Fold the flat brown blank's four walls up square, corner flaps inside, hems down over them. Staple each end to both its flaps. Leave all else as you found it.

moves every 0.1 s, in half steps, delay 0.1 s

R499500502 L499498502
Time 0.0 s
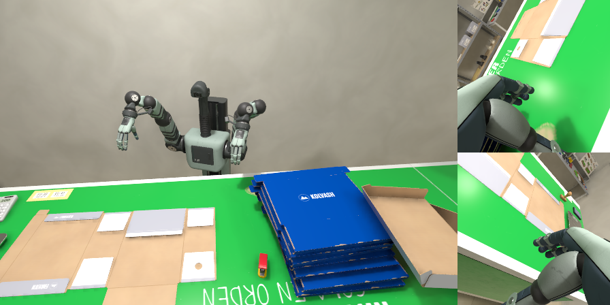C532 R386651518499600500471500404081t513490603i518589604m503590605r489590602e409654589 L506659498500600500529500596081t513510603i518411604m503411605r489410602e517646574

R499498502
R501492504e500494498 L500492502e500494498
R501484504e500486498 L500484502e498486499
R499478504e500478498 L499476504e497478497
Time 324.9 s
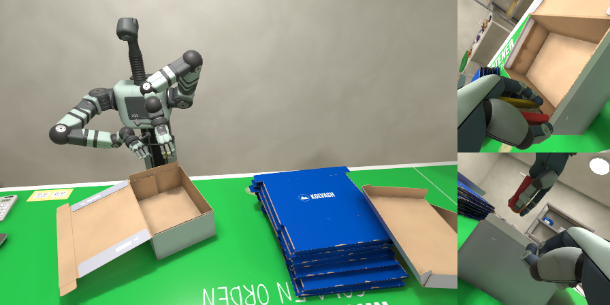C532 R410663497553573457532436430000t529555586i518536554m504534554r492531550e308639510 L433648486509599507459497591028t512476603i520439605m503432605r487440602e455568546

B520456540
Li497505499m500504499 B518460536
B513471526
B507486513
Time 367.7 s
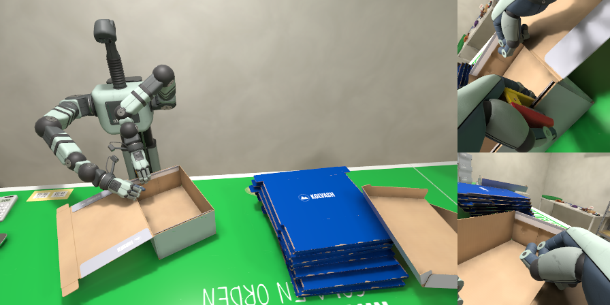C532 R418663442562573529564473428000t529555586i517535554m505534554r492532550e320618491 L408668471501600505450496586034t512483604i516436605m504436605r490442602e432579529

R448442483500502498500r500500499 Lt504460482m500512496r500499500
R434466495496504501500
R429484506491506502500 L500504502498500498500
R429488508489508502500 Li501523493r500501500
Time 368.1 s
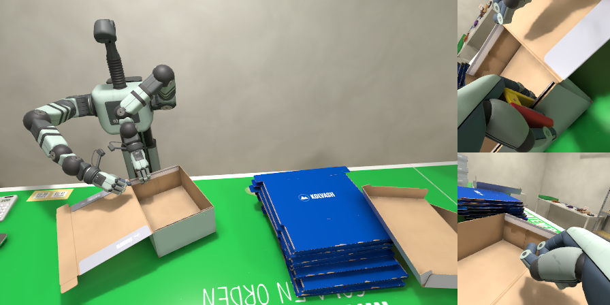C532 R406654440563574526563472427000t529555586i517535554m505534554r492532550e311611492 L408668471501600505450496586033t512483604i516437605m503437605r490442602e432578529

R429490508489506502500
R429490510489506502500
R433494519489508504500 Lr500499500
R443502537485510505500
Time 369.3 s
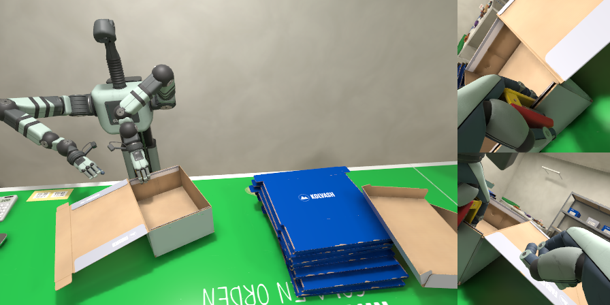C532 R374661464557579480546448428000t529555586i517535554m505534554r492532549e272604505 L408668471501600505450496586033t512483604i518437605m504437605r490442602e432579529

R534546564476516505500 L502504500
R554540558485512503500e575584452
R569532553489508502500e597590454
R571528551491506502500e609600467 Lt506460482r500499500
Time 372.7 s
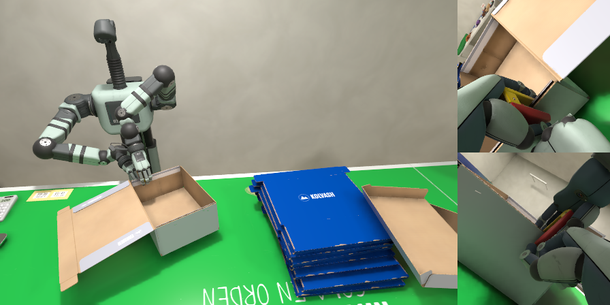C532 R409675475551575458539436433000t529555586i517534552m505533552r492532549e307642493 L410668469502600504449497586028t512476604i518435605m503435605r490442601e432579529

R510500482
R512496480m500502504
R513492478i501502504m500502503
R497496505500500498500 L499498504500500500500
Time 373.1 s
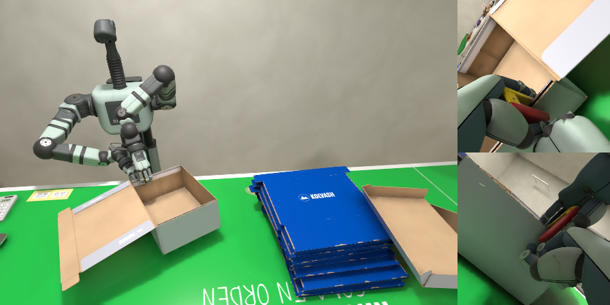C532 R409677473549576457541436435000t529555586i517535551m505534554r492532549e307643493 L411668469502600504449497586028t512474603i519435605m503434605r489442601e432579529

hold
Ri501502503 Li498524493r500502500
R502498502i500502503m500501501 Li498523493m501511498r500499501
L495502505
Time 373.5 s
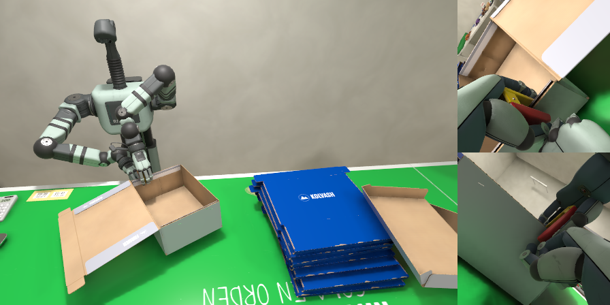C532 R409676474551575457540435435000t529555586i518536553m504535556r492532549e308642493 L411667469501600505448496586028t513477603i519436605m503436604r489443601e433579529

Ri500501503
R495496513m500499500
R482492537m500499499
R474492556500500500500e519484496
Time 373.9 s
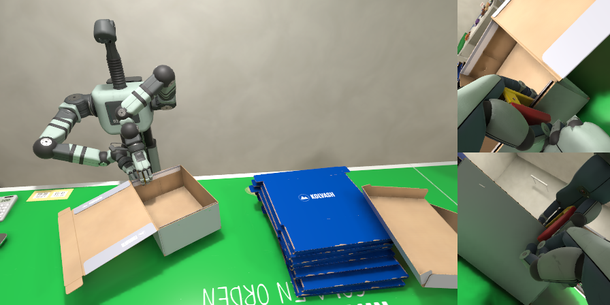C532 R408676476550575457540436435000t529555586i518536555m504535557r492532549e308642493 L411668469501600506449496586029t513477604i520437605m504436605r489442602e432579529

R472496558i499500500m500499497e537496497 Lt504469486i498520495m500509498r500499500
R473498552i500499499m500499498e540518504 Lt503474490i498516496m500507499
R481500533 Lt502476491i498515497m500506499
Lt503474490r500501500
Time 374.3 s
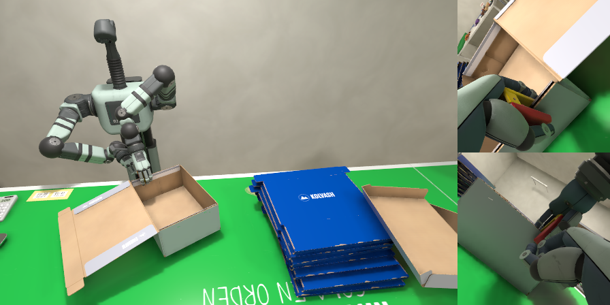C532 R402675486550575458540436434000t529555586i517536555m504534554r492532549e314641492 L410668469501600505449496586030t513478604i519437605m503436605r489442602e432579529

Ri500500499 Lt503473489
Lt504471488i499516496
Lt504469486i499518495m500508498r500499500
Ri500499499 Lt504468486r500498500
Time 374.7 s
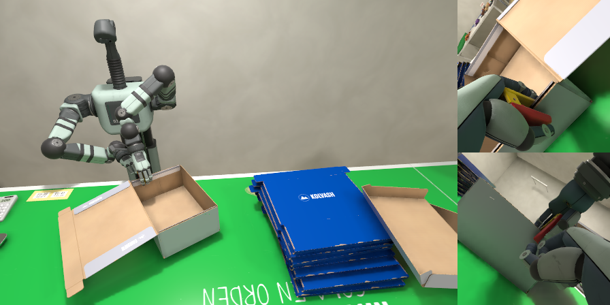C532 R402676486550575457540436434000t529555586i518536554m504534554r492532549e316642493 L410668469501600505449496586030t512479604i519437606m503436605r489442602e432579529

R498498508 Lt504468485
R498498510 Li498518495r500501499
Lr500504499
hold
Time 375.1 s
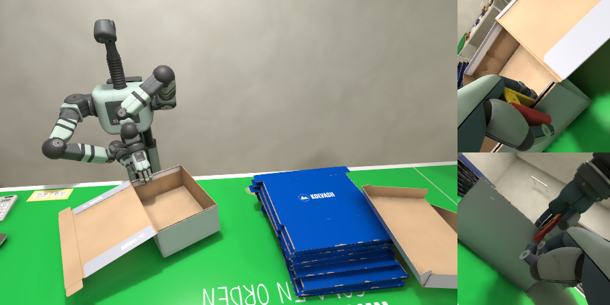C532 R402675487550575457540436434000t529555586i518535554m504534554r492532549e316643493 L410668469501600505449496586029t512478604i519437606m503436605r489442602e432579529

hold
Lr500498501
Lt503478492i499512497m500505499
Lt501495499i500503500m500501500r500500499
Lt500501500i500499500m500499500r500501499
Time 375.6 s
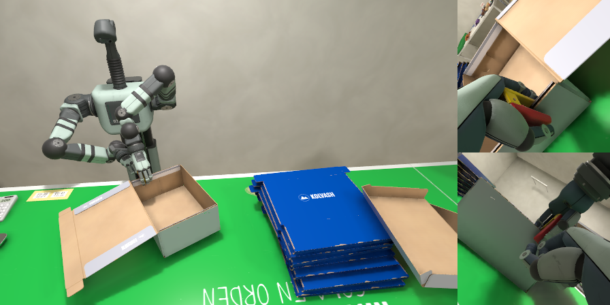C532 R402675487550575457540436434000t529555586i518535554m504534554r492532549e316643493 L410668469501600505449496586033t512481604i518436606m503436605r489443602e432579529

Lr500500499
Lt500495499i500501500m500501500r500499500
Lt500495499i500501500m500500499r500498500
Lt500497500m501500500r500494501
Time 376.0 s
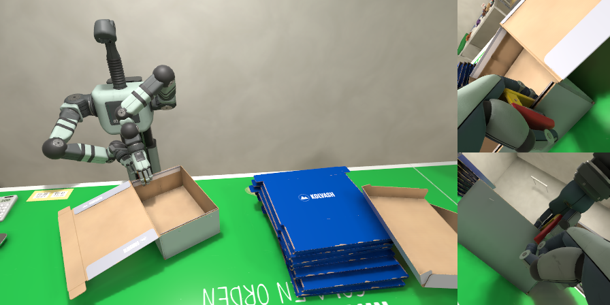C532 R402675487550575457540436434000t529555586i518535554m504534554r492532549e316643493 L410668469502600505449497586040t512486604i518433606m503433605r489443601e432579529

Li499502499r500497501
hold
hold
hold
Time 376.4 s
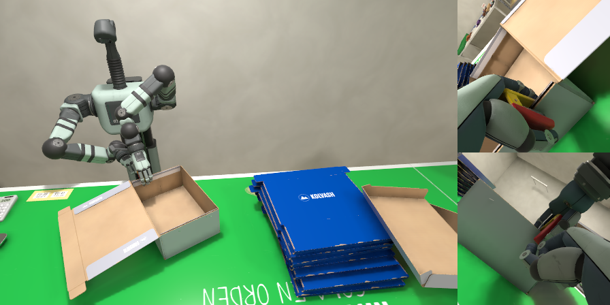C532 R402675487550575457540436434000t529555586i518535554m504534554r492532549e316643493 L410668469502600504449497586041t512486605i518433605m504433605r489439602e432579529

hold
L499498504
hold
L499498504
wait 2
R473496492e451502500 L499484504
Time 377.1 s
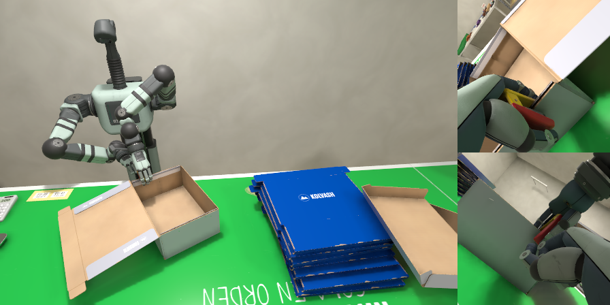C532 R402675487550575457540436434000t529555586i518535554m504534554r492532549e316643493 L410668469502600504449497586041t512486605i518433605m504433605r489439602e432579529

R447492479e404500503 L499468504
R433490476e393480505 L495462503
R433488476e403458507 L495460503
R437480471e403440513 L500442502
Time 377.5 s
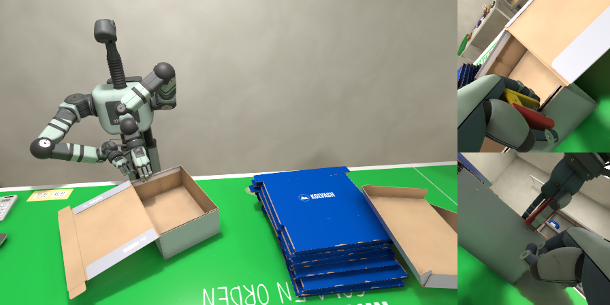C532 R393674483550575457540436434000t529555586i518535554m504534554r492532549e301642493 L410662469502600504449497586041t512486605i518433605m504433605r489439602e432576531

R435468466e402422521 L504428503
R435464468e409418528 L501450504
R439468471e419432537
R460482484
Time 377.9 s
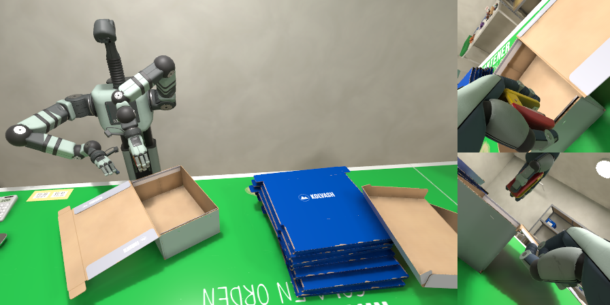C532 R378668475550575457540436435000t529555586i518535554m504534554r492532549e280627498 L410651469502600504448497586041t512486605i518433605m504433605r489439602e432571536

R489494496 L502500500
hold
R504500503500500502500
hold
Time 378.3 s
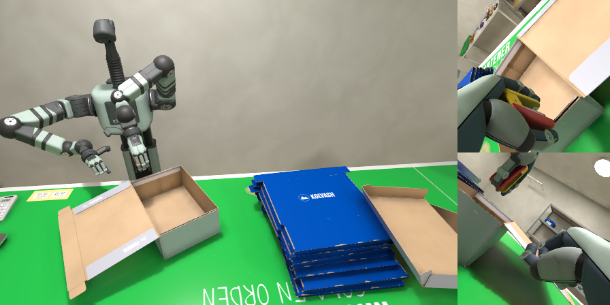C532 R373665473551575457540436434000t529555586i518535554m504534554r492532549e274622501 L410651469502600505448497586041t512486605i518433605m504433605r489439602e432571536

hold
hold
hold
R504500501
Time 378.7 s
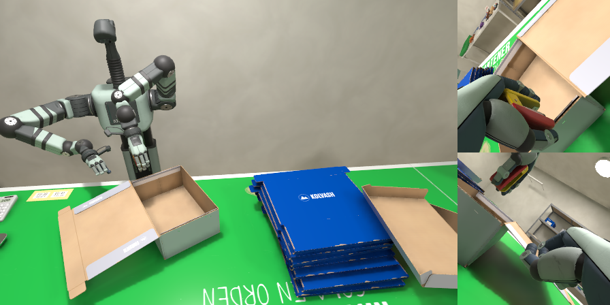C532 R373665473550575457540436434000t529555586i518535554m504534554r492532549e274622501 L410651469502600504448497586041t512486605i518433605m504433605r489439602e432571536

hold
hold
hold
Lt501495499i500503500m499502500
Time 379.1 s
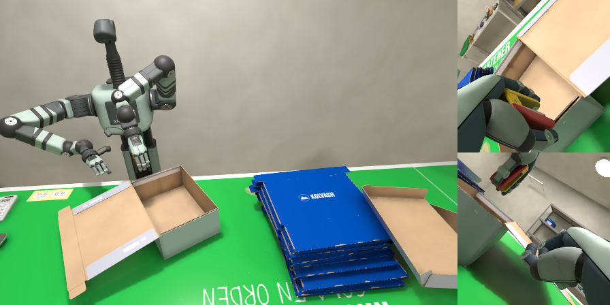C532 R374666472550575457540436434000t529555586i518535554m504534554r492532549e274621501 L410651469502600504448497586041t512486605i518433605m504433605r489439602e432571536

Lt501490499i500505500m499503500
Lt501488498i500506499m500504499
Li500506499
hold
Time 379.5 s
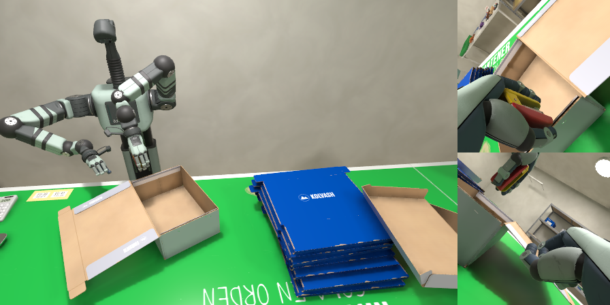C532 R373666472550575457540436434000t529555586i518535554m504534554r492532549e274621501 L410651469502600504448497586034t513482604i518435605m503435605r489439602e432571536

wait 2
Lt500493499
hold
L504498503
hold
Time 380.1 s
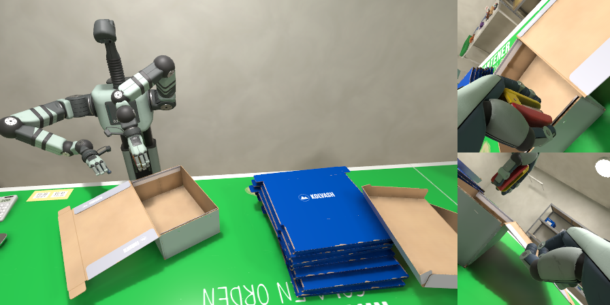C532 R373666472550575457540436434000t529555586i518535554m504534554r492532549e274621501 L410651469502600504448497586032t513481604i518436605m503436604r489439602e432571536

hold
hold
R500472498502488492500 L493492503503494515500
R499444494505476485500 L487486502505486527500
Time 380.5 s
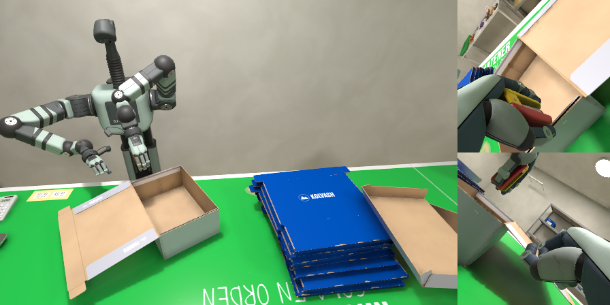C532 R374665473551575458541436435000t529555586i518535554m504534554r492532549e274621501 L410650469501600505448496585032t513481604i518436605m503436604r489439602e433571536

R498430491513472486500 L487484502506482530500
R500424490520474492500 L487486502508482530500
R500422490529484498500 L486486499510482531500
R502424490534492503500 L488486500510482531500t499493499
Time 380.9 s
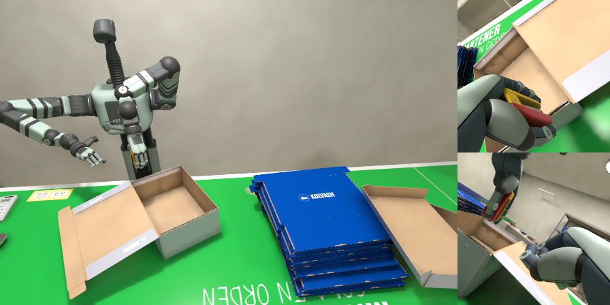C532 R374650471564573477547439436000t529555586i518535554m504534554r492532549e266608509 L406647469477597509440479577032t513481604i518436605m503436604r489439602e438572537

R504428493534502505500 L488486500510482531500
R503436495533510507500 L487486502510482529500
R503444496531516506500 L487484502510482529500i501504500
R503450496530520504500 L487486502510482529500
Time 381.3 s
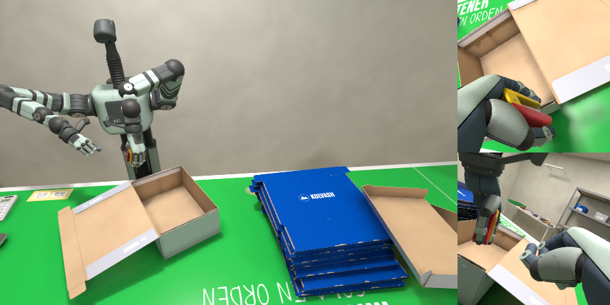C532 R374635469561579495547459422000t529555586i518535554m504534554r492532549e268592515 L402644469454588512437459565032t512481604i518436605m503436604r489439602e442575536

R503454496528522502500 L487488502512482529500t500493498
R504456499526524501500 L485486501513482527500
R502458498524526501500 L485486501515482528500
R502462500522526500500 L484488501515482528500
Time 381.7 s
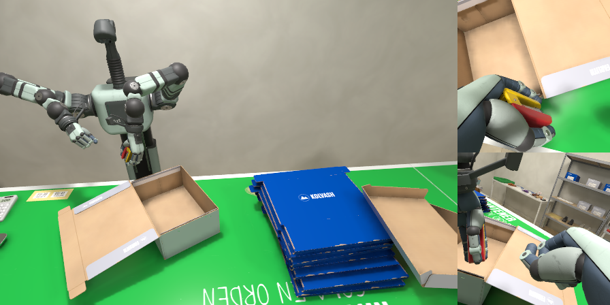C532 R374626468559581502532478408000t529555586i518535554m504534554r492532549e274581518 L398641468435575512439439551032t512480604i519436605m503436604r489439602e446578535

R502466500523526499500 L485488501515482528500t501494499
R502466500521528498500 L485486503515482528500m499502500
R502468500519528496500e527478506 L485488503517482526500
R502470500517526495500 L485488501517482526500
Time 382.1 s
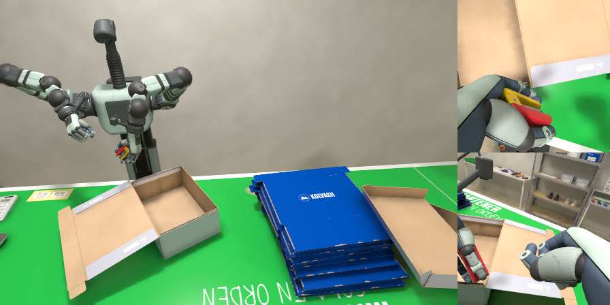C532 R374618467561579502512494401000t529555586i518535554m504534554r492532549e280573522 L393638468419559509448422535032t513480604i519436605m503436605r489439602e450582534

R500482500511516498500 L484488501517484526500t500493499m500501500
R500494502 L481488502517484526500
L481488502517484526500
R497498504500500500500 L483488503517484526500
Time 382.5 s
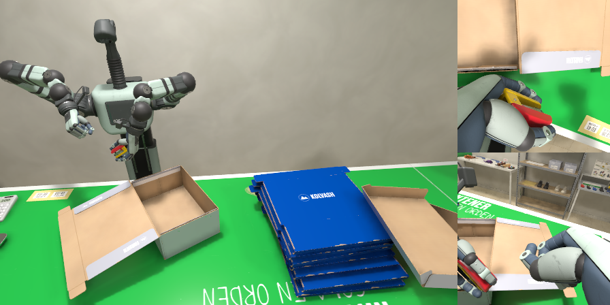C532 R374615467562578501502500400000t529555586i518535554m504534554r492532549e283571523 L389635468409540505461410517032t513480604i519436605m503436605r489439602e453587532

R499498504 L483488503519484526500
L483488503518486524500
L489492502511492515500
hold
